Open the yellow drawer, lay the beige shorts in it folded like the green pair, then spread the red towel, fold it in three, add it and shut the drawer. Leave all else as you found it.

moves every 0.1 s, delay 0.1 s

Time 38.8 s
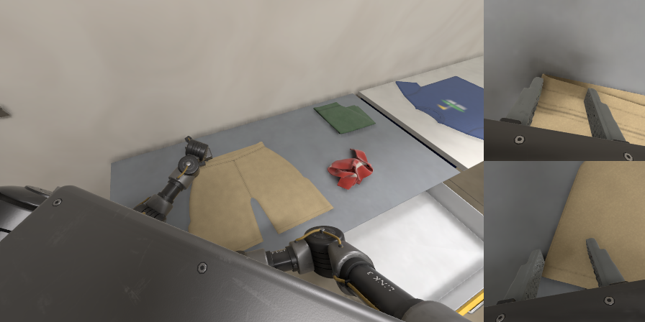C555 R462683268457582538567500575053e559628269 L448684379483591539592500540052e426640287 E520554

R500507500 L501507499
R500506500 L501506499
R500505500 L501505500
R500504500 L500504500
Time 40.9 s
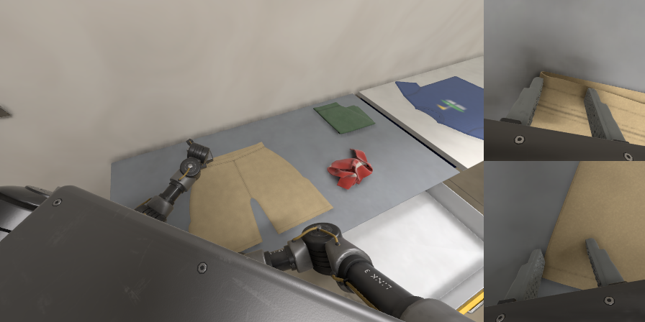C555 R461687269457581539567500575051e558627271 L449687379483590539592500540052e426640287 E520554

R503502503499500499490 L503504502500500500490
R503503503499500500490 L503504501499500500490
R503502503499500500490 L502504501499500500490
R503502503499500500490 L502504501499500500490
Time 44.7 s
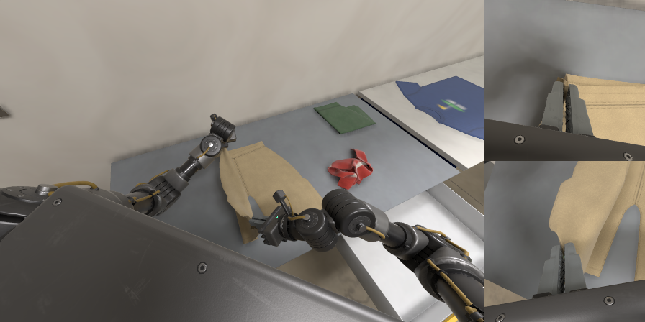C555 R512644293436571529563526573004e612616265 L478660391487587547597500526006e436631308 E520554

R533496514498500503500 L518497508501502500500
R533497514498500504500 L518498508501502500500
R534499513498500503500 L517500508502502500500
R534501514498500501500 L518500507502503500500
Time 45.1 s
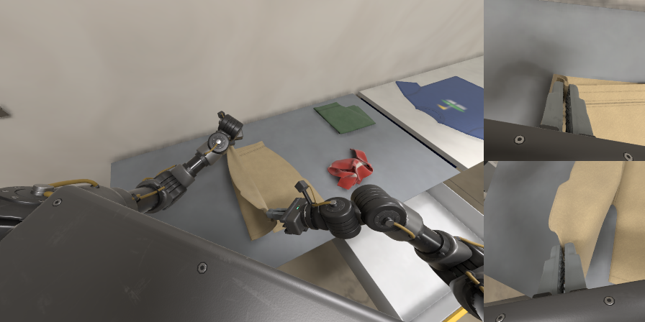C555 R526642299433569527562531572004e626611257 L486659394488587548597500524006e440629312 E520554

R533502515497501501500 L518501507502503501500
R533504514496501501500 L518501507502502500500
R534505515497501501500 L517502508502502500500
R534506515497501500500 L518503507502502500500
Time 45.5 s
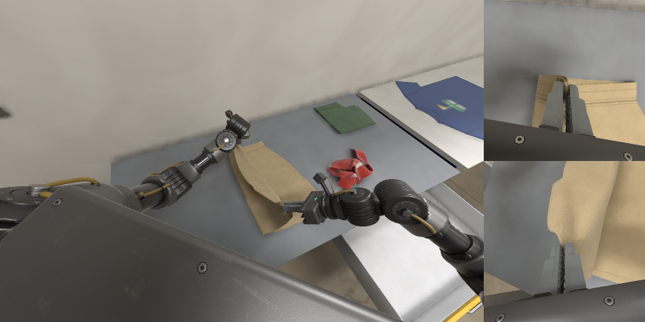C555 R540643305432569525562535570004e634605251 L493659397489585551598500521006e445627315 E520554

R535507515496501500500 L519504507503503500500
R536510515496500500500 L519505508503503500500
R537514515496500501500 L519507508503503500500
R538516516496501501500 L520509508503503500500
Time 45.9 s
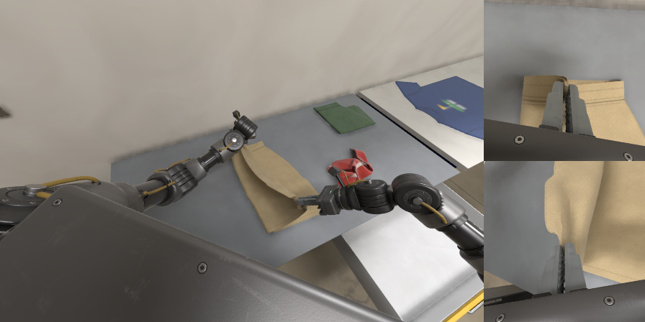C555 R555647311432570522562539568004e639601248 L501661401491583555599500517006e450625317 E520554

R537518515496501500500 L519511507503503500500
R535519514495501500500 L518511508503503500500
R530519513495501500500 L516511507503503500500
R527520512496501500500 L514512506503503500500
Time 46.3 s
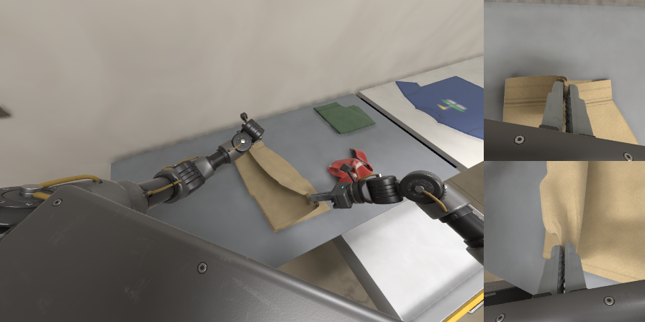C555 R569655318431570518562544565004e640599248 L509666404493581558599500513006e456623318 E520554

R524521510496501500500 L513512505503503500500
R523523509496501500500 L512513505503503500500
R520524508496501500500 L510514504503502500500
R518524507496501500500 L509515503502502501500
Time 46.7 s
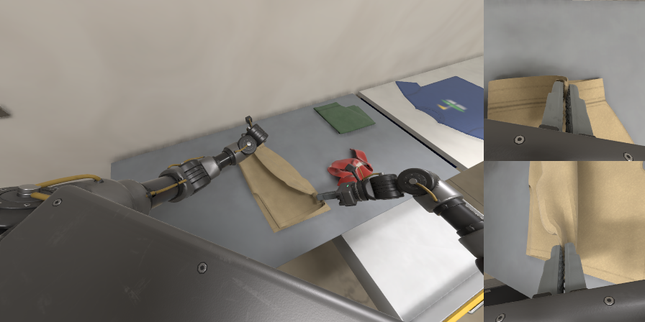C555 R579664322431571515562548562004e639598253 L514671406495579561600499509006e461622319 E520554

R511516504 L505510503502502501500
L502503502501501500500
hold
R500499499500500500500 L499499499
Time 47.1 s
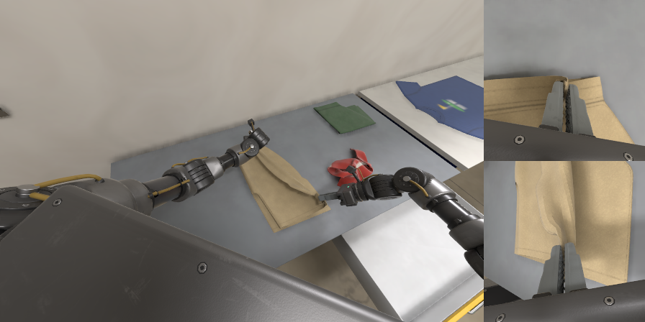C555 R583669324431571514563550560004e636599256 L516675407496578563600500508006e464621318 E520554

hold
hold
hold
hold
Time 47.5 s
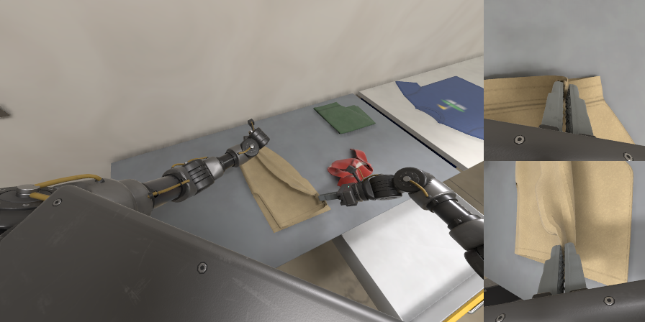C555 R583669324431571514563550560004e636599256 L516675407496578563600499508006e464621318 E520554

hold
R502508500500503494500 L501505500501501500500
R504517500500505488500 L503511501502502500500
R505521500500507485500 L505513500503503501500
R506519501500507484500 L504512501503503501500
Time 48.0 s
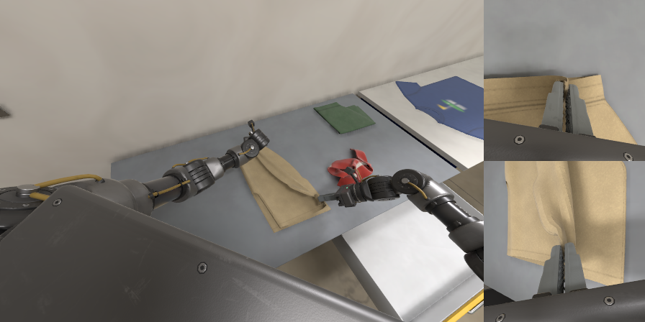C555 R584672324437576516568545558004e636600255 L517677407496577564600499506006e465621318 E520554

R506517501501508484500 L503511501503503500500
R506515501501507485500 L502509501
R507514501501506488500e499501499 L502508500501501500500
R507513502501504491500 L502507501
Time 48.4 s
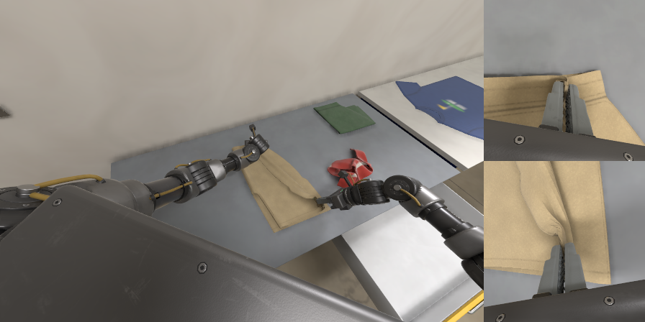C555 R586680325456587523582528551004e635602253 L518682407498575566600500503006e467621317 E520554

R507511502501503493500 L502507501
R507510502501502494500 L501506501
hold
R503503499
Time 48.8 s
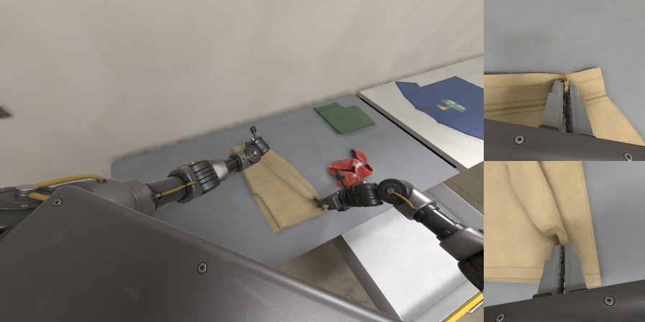C555 R588685326466590527586519547004e635603254 L519684408498574567600500503006e469620318 E520554

hold
R502503499
hold
R502502500499500499510 L500503501500500501510
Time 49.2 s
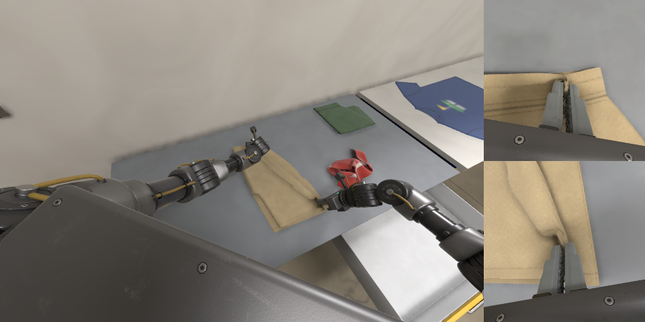C555 R589685326467590527586518547004e635603254 L520684408499574567600500503006e470620318 E520554

R504502500499500499506 L501503502500500501504
R506503501499500499516 L503503503500500500514
R507503501 L505502503
R505500503500500499512 L507500502500502500508
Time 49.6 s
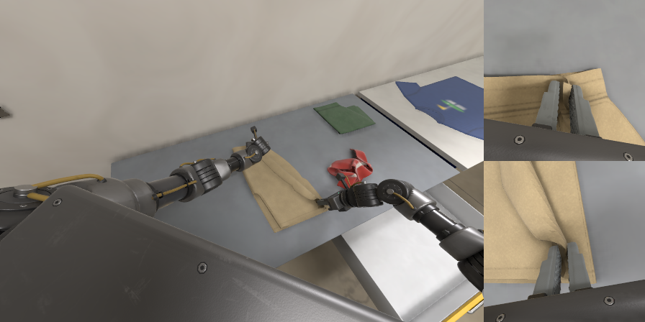C555 R590686326467591526586518547010e635603254 L520685408498574567600500503011e471619318 E520554

R506499503 L507500502500504500500
R507500504500500500514 L507501503500506500500
R509500504 L509501503500507500500
R510500504500500500516 L510500504500507500504
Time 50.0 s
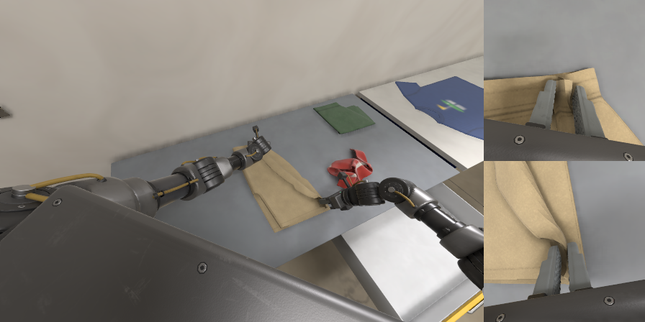C555 R593686327467591526587517547011e635603254 L523685409502574567600500497022e473617319 E520554

R511500504 L510500504500506500500
R512501505 L511500504500506500500
R513500506 L512500504500507500500
R514500507 L512500504500507500500
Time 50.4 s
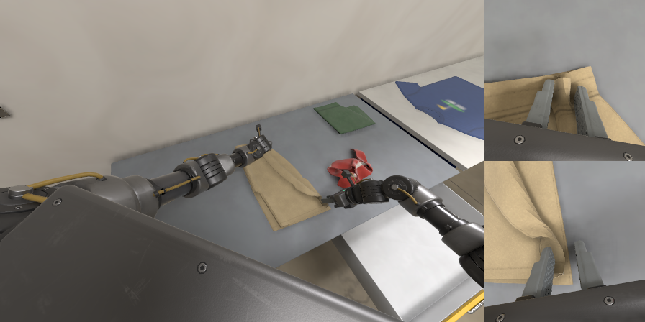C555 R598686329467591526586517547026e635601255 L528685411508574567599501488027e475615320 E520554

R516500507 L512499505500507499500
R515500507 L513499503499507499500
R513499506 L512498502500506500500
R509497504 L509496500500505500500
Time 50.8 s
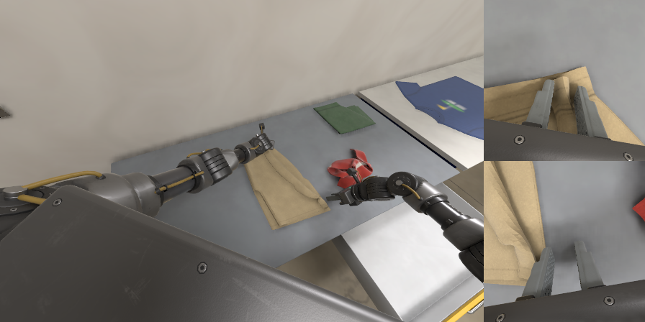C555 R604686332467591526586517547026e635600257 L533684412515574565598500478026e479611322 E520554

R507494502 L507493499
R505488502500500500503 L505489498500501500503
R503483502 L505484497
R503478501 L505480495500500500504
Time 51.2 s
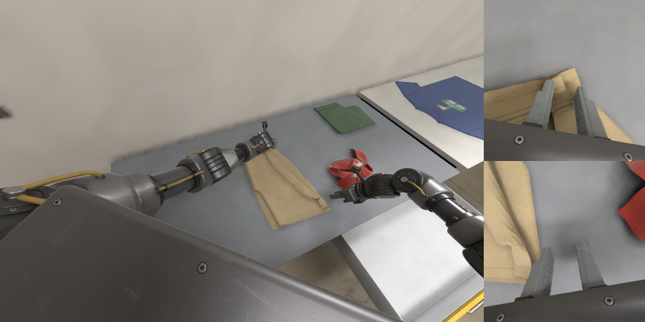C555 R607682333467591526586517547029e635598258 L536681412517574565597500475029e479610323 E520554

R502475500 L506476494e483508502
R501478500 L504479495e486505502
R500489500 L501489497
hold
